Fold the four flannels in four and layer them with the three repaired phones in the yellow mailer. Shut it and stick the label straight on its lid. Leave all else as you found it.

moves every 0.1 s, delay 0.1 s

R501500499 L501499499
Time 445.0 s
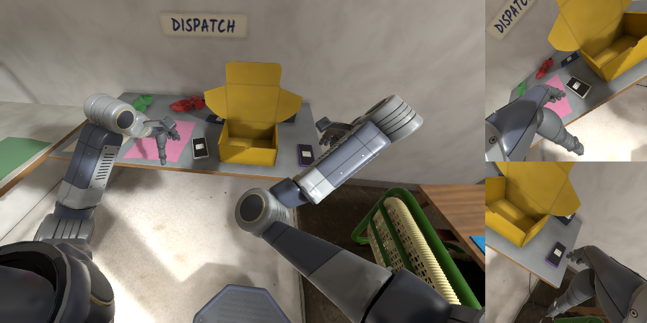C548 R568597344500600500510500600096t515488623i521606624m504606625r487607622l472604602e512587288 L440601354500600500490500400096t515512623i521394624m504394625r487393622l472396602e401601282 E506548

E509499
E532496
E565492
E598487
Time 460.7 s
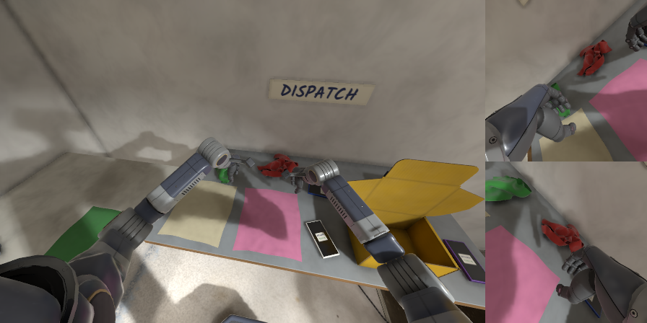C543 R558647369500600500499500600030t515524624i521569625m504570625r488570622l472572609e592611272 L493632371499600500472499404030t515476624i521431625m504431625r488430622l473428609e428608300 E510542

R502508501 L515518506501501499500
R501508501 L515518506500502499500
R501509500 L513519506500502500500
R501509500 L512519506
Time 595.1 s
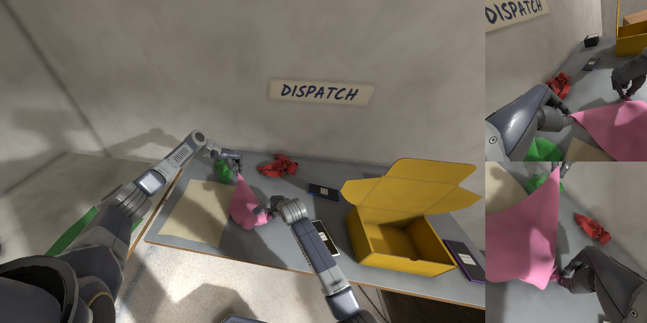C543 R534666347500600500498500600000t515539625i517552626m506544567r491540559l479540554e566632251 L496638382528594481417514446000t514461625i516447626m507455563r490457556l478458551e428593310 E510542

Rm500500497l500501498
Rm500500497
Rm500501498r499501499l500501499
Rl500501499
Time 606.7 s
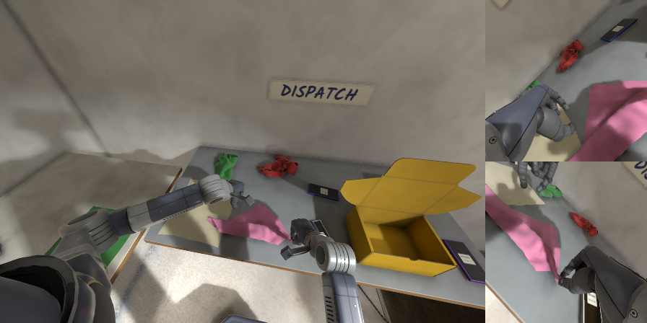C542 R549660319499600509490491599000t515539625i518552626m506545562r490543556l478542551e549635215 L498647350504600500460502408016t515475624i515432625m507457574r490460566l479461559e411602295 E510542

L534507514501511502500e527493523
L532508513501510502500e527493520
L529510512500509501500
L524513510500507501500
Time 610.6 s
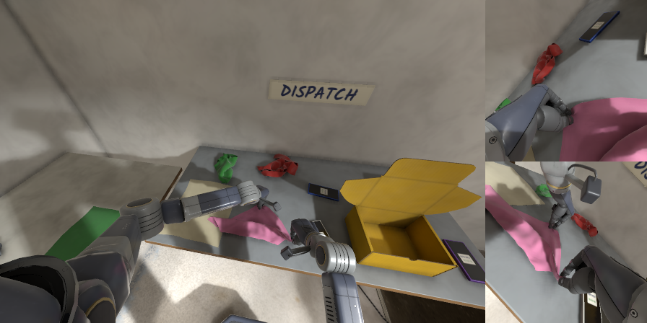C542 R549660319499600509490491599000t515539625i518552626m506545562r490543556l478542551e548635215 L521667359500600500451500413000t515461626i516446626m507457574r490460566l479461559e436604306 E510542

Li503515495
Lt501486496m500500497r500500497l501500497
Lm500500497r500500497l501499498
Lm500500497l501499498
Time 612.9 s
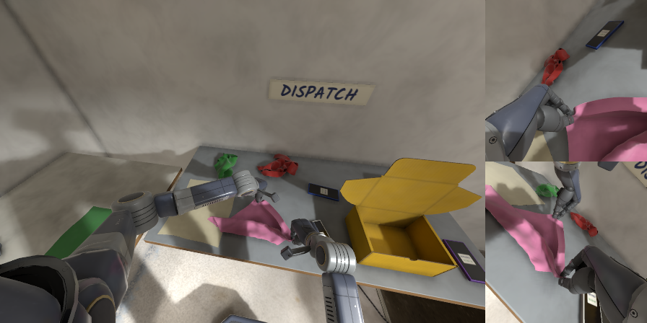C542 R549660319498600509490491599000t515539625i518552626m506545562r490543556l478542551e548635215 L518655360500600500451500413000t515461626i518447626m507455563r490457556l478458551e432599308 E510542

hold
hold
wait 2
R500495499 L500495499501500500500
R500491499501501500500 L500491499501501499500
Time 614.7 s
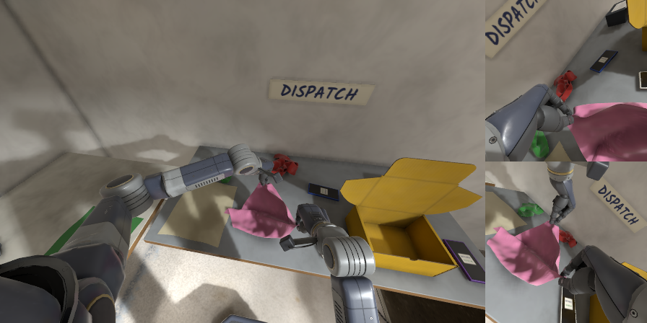C542 R547630318500597523501477597000t515539625i518552626m506545562r490543556l478542551e555636221 L523627362505600506441508419000t515461626i518447626m507455563r490457556l478458551e430588313 E510542

R497474497505504500500 L508475500503506497500e500488504
R498474497506505499500 L509475500503506497500e501489504
R497474497506505499500 L511476500503507497500
R497474497506504499500 L512475501503507496500
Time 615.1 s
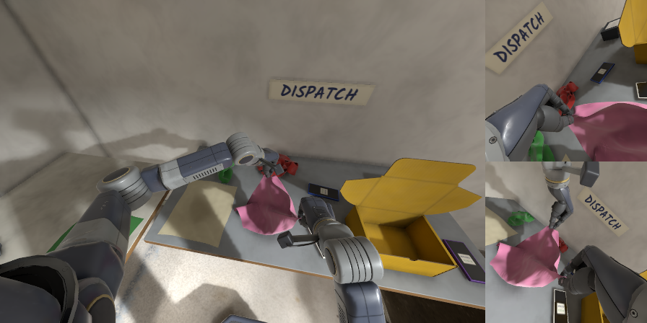C543 R546617317503595532507468594000t515538625i518552626m506545562r490543556l478542551e560636229 L527615362510599511434515427000t515461626i518447626m507455563r490457556l478458551e430583315 E510542

R497474497506504499500e515498524 L513475501503507496500
R497474496506504499500e515497528 L514475501503507497500
R497474496507505499500e513495531 L516476501503507497500
R496474496506505500500e511493533 L517476501503507496500t501486495
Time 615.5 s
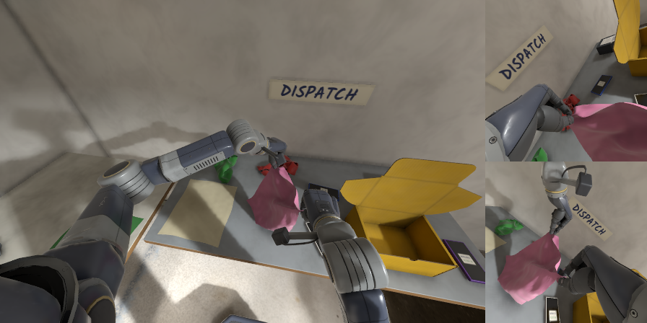C543 R545606316507591541513459590000t515538625i518552626m506545562r490543556l478542551e566635241 L533604363516598513427521435000t515461626i518447626m507455563r490457556l478458551e433579317 E510542

R496475497506504499500e509491534 L516476501503506496500
R496477497506504499500 L516477501503506497500
R496480496505503499500 L515480500503506497500
R497482497504503499500 L514483500502505497500
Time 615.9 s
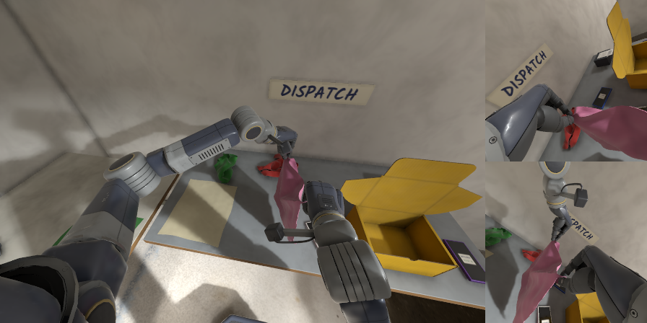C543 R543595315510587548518450585000t515539625i518552626m506545562r490543556l478542551e568631255 L541594364523596516422528444000t515462625i518448626m507455563r490457556l478458551e438575319 E510542

R498486498503503500500 L510487500502503498500
R498490498502502500500 L507490499501503499500
R499495498 L503495500
L501498499
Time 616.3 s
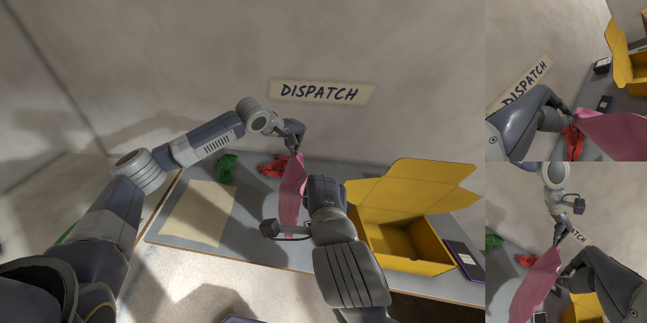C543 R543590315512585551521447582000t515539625i518552626m506545562r490543556l478542551e567628262 L545589365526595516420531449000t515462625i518448626m507455563r490457556l478458551e441574320 E510542

hold
hold
hold
hold
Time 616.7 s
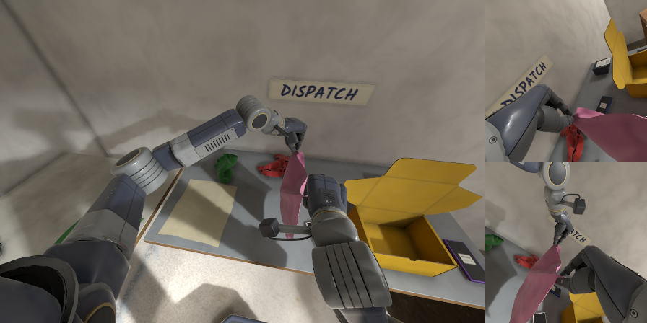C543 R543590315512585551521447582000t515539625i518552626m506545562r490543556l478542551e567628262 L545589365526595516420531449000t515462625i518448626m507455563r490457556l478458551e441574320 E510542

hold
hold
hold
hold
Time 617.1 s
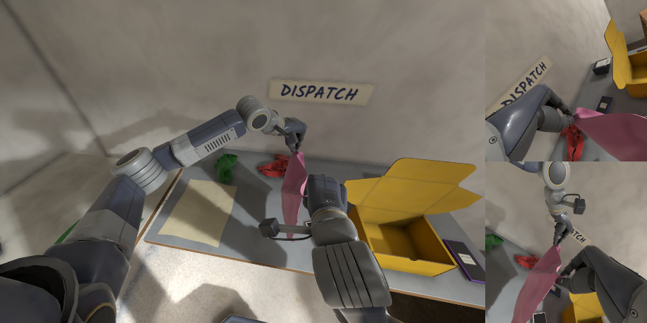C543 R543590315512585551521447582000t515539625i518552626m506545562r490543556l478542551e567628262 L545589365526595516420531449000t515462625i518448626m507455563r490457556l478458551e441574320 E510542

hold
hold
hold
hold
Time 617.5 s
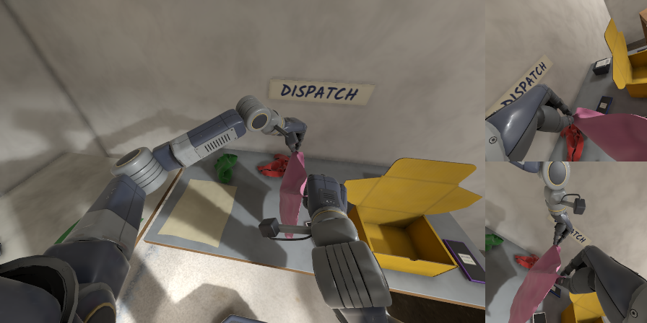C543 R543590315512585551521447582000t515539625i518552626m506545562r490543556l478542551e567628262 L545589365526595516420531449000t515462625i518448626m507455563r490457556l478458551e441574320 E510542

hold
hold
hold
hold
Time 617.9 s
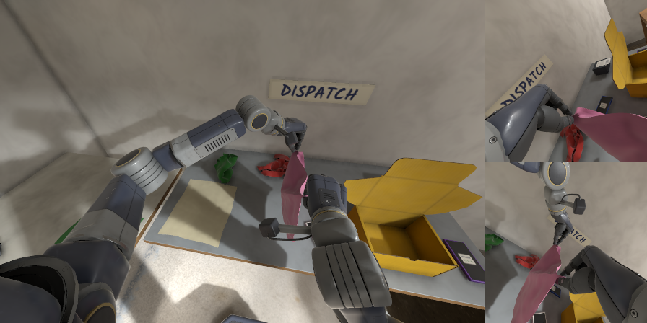C543 R543590315512585551521447582000t515539625i518552626m506545562r490543556l478542551e567628262 L545589365526595516420531449000t515462625i518448626m507455563r490457556l478458551e441574320 E510542

R503502498500501500500 L504502499
R507506498500502500500 L507505499
R510510497499503500500 L511509499500500501500
R511513497499503500500 L512511500e512498502
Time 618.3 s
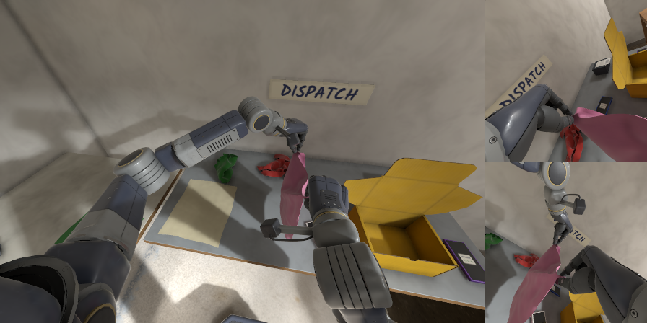C543 R545592315513585551523447582000t515539625i518552626m506545562r490543556l478542551e568630256 L547591365526595516420530448000t515462625i518448626m507455563r490457556l478458551e443574320 E510542

R510515497499504500500 L511512500499500501500
R506516498498505501500 L507513501499500502500
R500516499497504501500 L501514500499500502500
R494515501496504501500 L494514501499500502500
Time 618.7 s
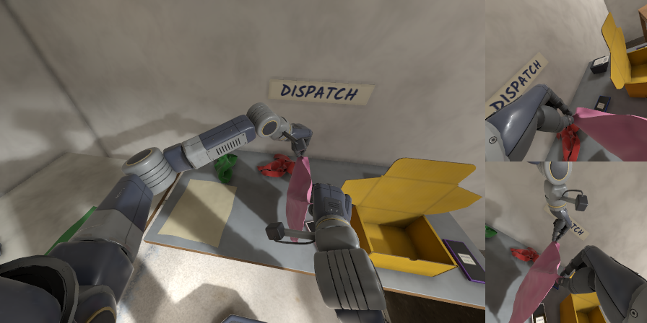C542 R548599314516587547528450582000t515539625i518552626m506545562r490543556l478542551e566634245 L551597366523596515419527448000t515462625i518448626m507455563r490457556l478458551e446575320 E510542

R487514502496503501500 L487514502499500502500
R482513502496503502500 L483513502499500502500
R480512502496503502500 L481513502498500502500
R480512502496503501500 L480513502498500503500
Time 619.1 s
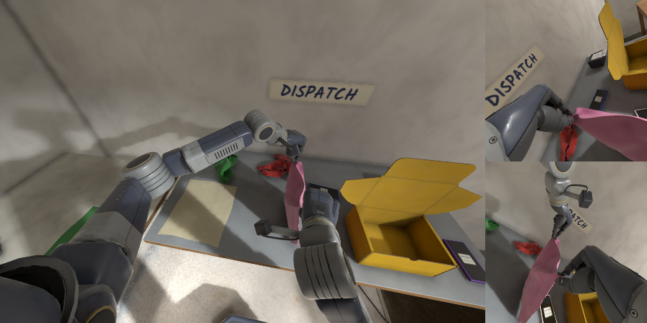C543 R543605315516590541534456583000t515539625i518552626m506545562r490543556l478542551e565633248 L546603367520597513418524448000t515462625i518448626m507455563r490457556l478458551e442578319 E510542

R481513502496502502500 L481513502
R482513502497502502500 L482514502499500502500e488504497
R483514502497502502500 L483514502499500502500
R483514502497501502500 L484514502499500502500
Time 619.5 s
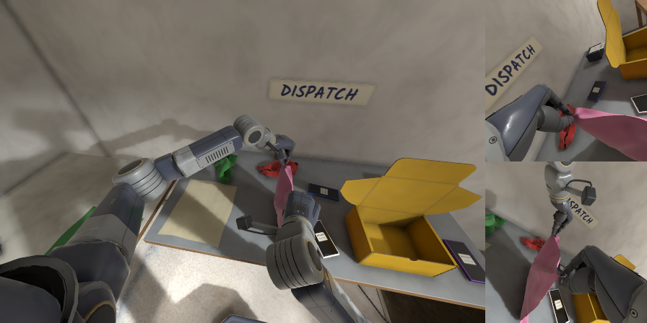C543 R534611316515592536537461584000t515539625i517552626m506545562r490543556l478542551e563632252 L537610368517598511418520447000t515462625i518448626m507455563r490457556l478458551e437581317 E510542

R483513502497501502500 L483514502498500502500
R482514502497502501500 L483514502499500502500
R482514502497502501500e491499505 L482514502499500502500
R482514502497502502500e490499504 L482515501499500502500
